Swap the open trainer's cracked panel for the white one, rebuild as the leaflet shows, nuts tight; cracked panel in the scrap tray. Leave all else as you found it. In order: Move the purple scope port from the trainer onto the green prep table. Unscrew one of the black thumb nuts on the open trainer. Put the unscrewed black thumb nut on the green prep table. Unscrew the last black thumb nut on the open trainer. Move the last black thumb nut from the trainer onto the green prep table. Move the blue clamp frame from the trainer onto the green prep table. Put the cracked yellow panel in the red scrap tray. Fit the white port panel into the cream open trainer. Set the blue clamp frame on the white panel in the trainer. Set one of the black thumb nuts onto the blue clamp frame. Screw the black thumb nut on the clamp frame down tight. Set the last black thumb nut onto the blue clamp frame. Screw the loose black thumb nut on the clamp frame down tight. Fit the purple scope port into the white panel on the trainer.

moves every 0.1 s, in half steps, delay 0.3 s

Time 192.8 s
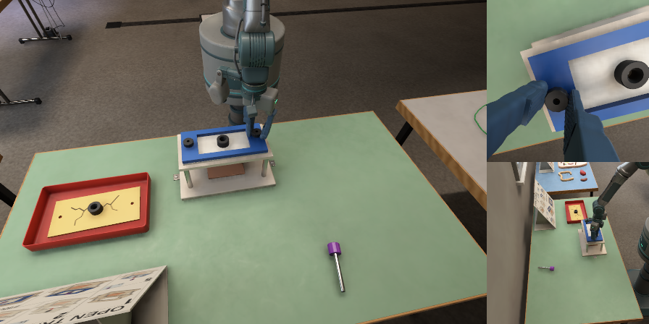C550 R508636391499600500418499558028e506491444

R514498504499620497500
R514498501499620498500
R512498498500620498500
R511498496500620498500
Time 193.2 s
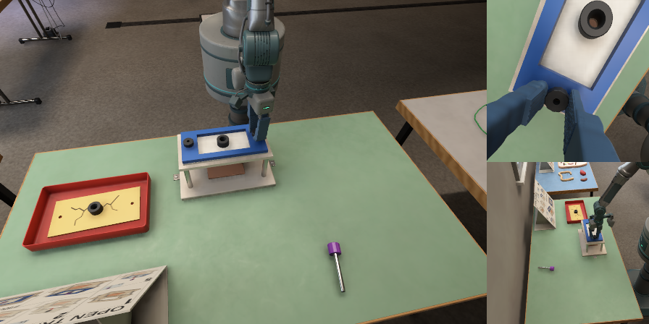C550 R510636393499600500488500599028e508491444

R510498493499620498500
R509498491499620498500
R505498489499620499500
R503498488498620499500
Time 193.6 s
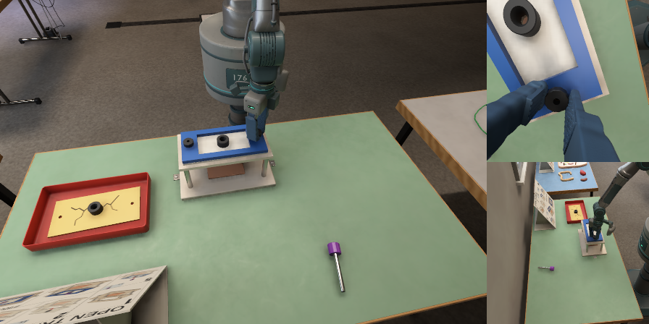C550 R513636392499600501566500575028e509491444

R500498487498620499500
R496498487498620500500
R493498489498620500500
R491498490498620499500
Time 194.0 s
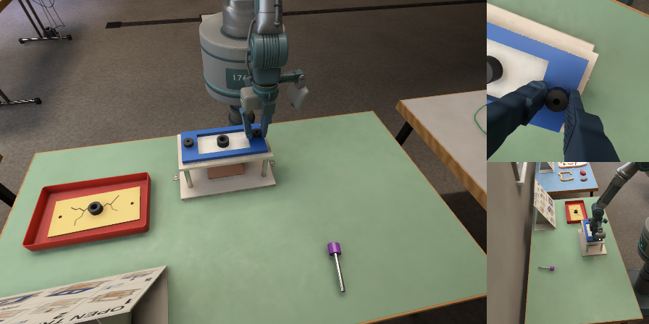C550 R514636389500600501600500502028e509492442

R489498492497618499500
R486498493498618501500
R485498496500618500500
R485498499500620500500
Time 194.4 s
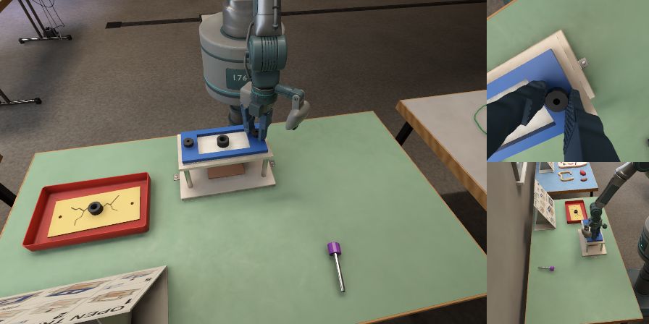C550 R513636387500600501568500427028e508493441

R483498502500620500500
R484498506500620500500
R485498509500618502500
R488498512501618502500
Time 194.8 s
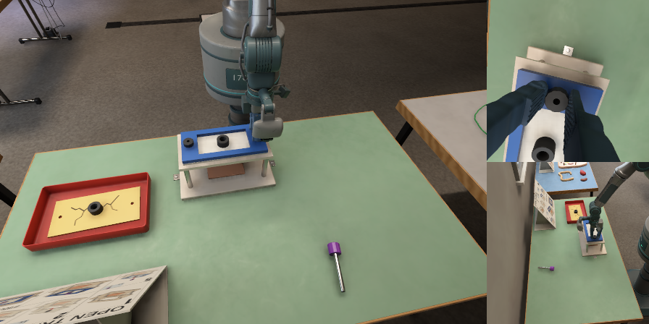C550 R510636386501600500492500400028e507493441

R489498512500618500500
R492498514501612499500
R495498511502574501500
R498498506502530501500
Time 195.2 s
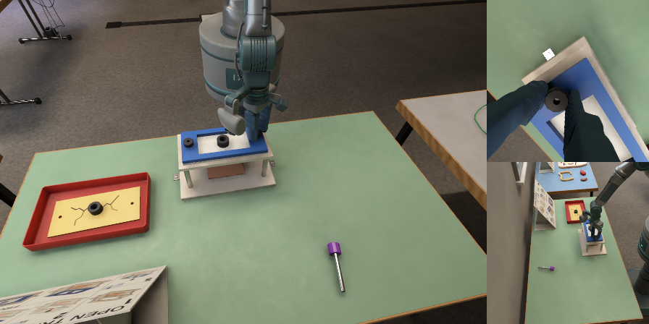C550 R508636387500600500421500439028e506493442

hold
hold
R498498502500492500510
R496498499500478500500
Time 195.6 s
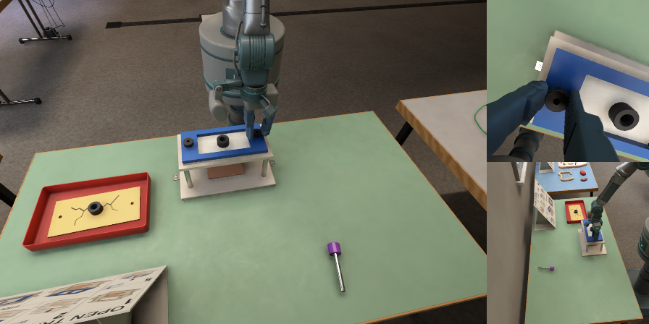C550 R507636388500600500402500478028e506492442

R498498493500440500500
R501498488500404500500
R508498486500384500500
R512498489500382500500
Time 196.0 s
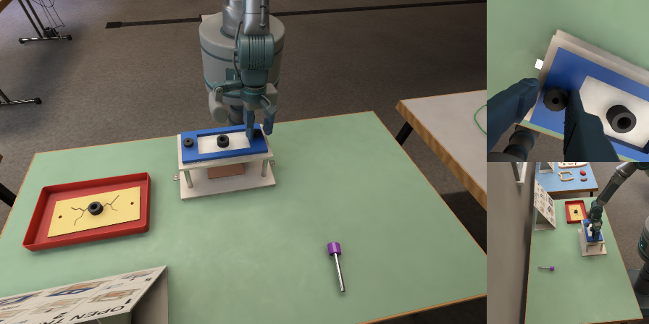C550 R507636388500600500408500461038e505492442

R517498495500380500500
R520498497498380501500
R519496499498380501500
R517496504500380500500
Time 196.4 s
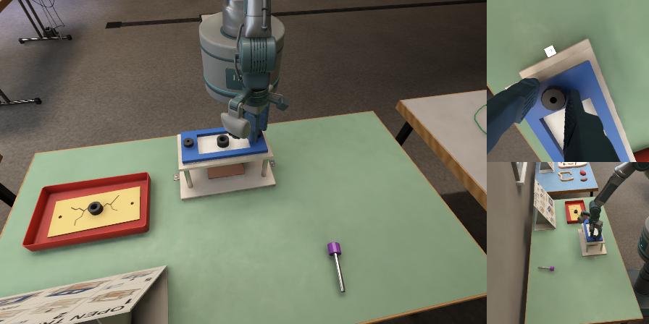C550 R509636385500600501465500406038e506494441

R516496507500380500500
R516498511500380500500
R513498514500382500500
R510498516500382500500
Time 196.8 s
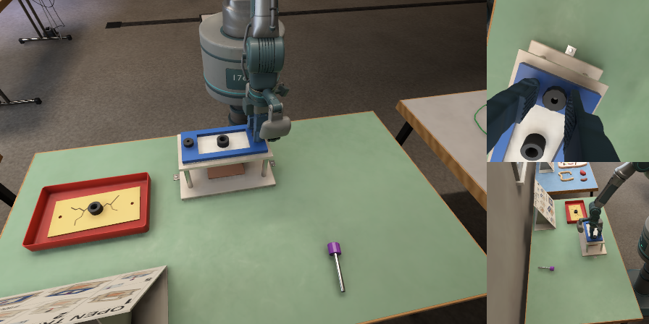C550 R512636385500600500547500412038e508494441

R505498519500382500500
R503498521500380500500
R499498521500380500500
R497498520500380500500
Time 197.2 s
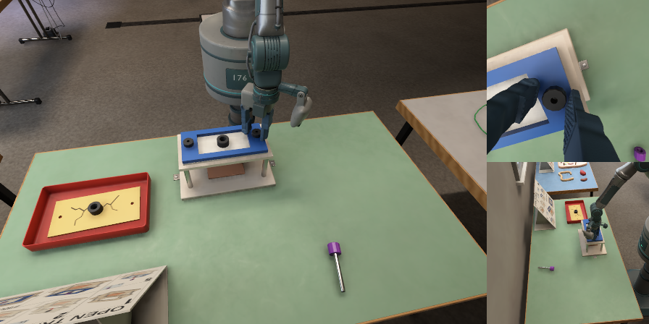C550 R515636388500600500597500475038e510493442

R491498517500380500500
R490498515500380500500
R486498514500380500500
R483498511499382501500
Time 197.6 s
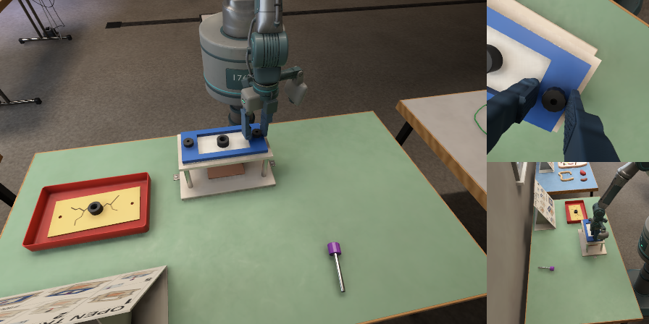C550 R514636392500600500583500555038e509491444

R481498507499382503500
R482498504501380502500
R482498501500380502500
R482498495500380500500
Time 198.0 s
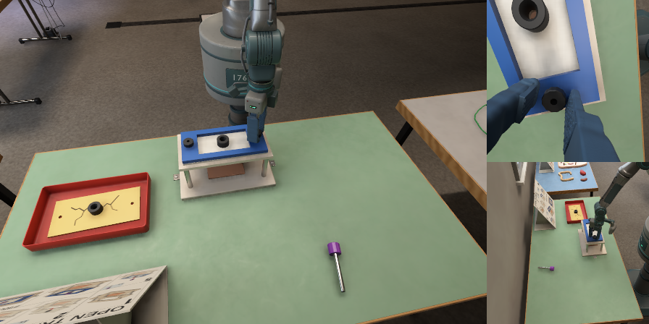C550 R511636394500600500516500599038e508490444

R484498491499380502500
R488496489499380502500
R493496486499380502500
R497498487500388500500
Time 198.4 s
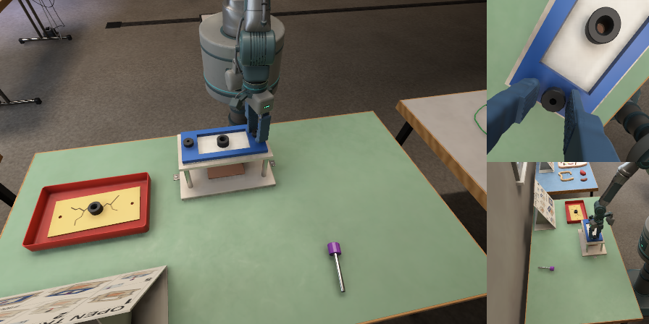C550 R508636393500600500437500578038e506491444

R501498493500428500500
R501498498498470501500
hold
hold
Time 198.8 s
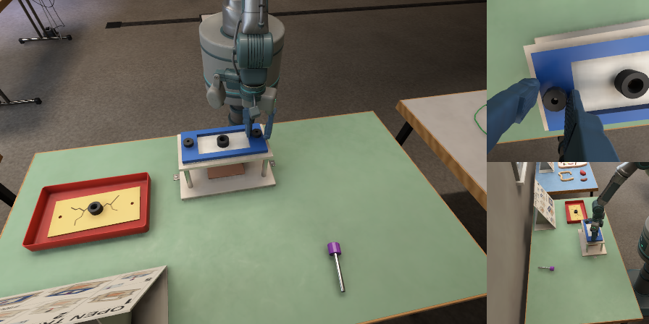C550 R507636390500600501401500516038e505492443

hold
R500498502500508500462
R501498504500522500500
R503498508500558500500
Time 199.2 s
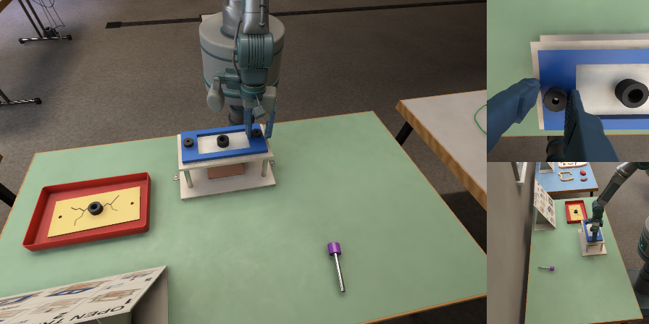C550 R507636390500600500401500514038e505492443

R505496513500596498500
R507496515499616498500
R510496513501620497500
R511496509500620497500
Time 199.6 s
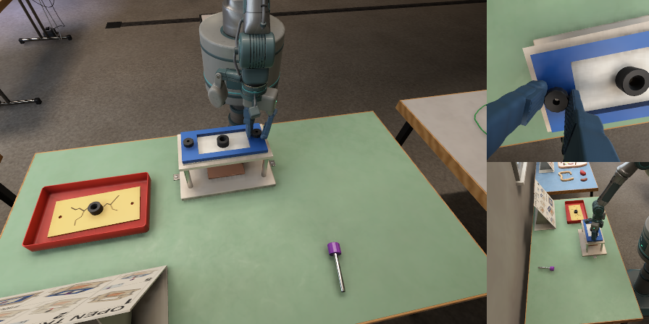C550 R507636391499600500413499549028e506491443

R512496507500620497500
R514496504499620497500
R514496501499620498500
R512496498498620498500
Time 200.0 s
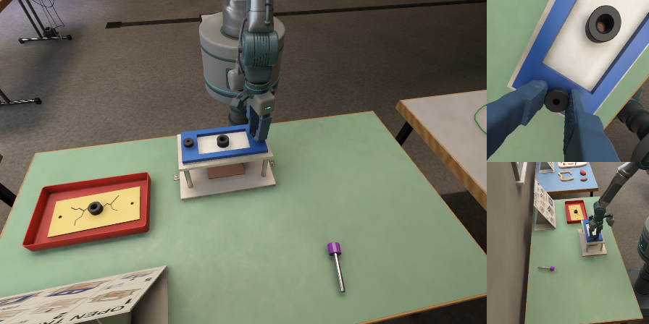C550 R510636393499600500478499598028e507491444

R511496496499620496500
R510496493498620496500
R508496490499620498500
R505496489499620499500
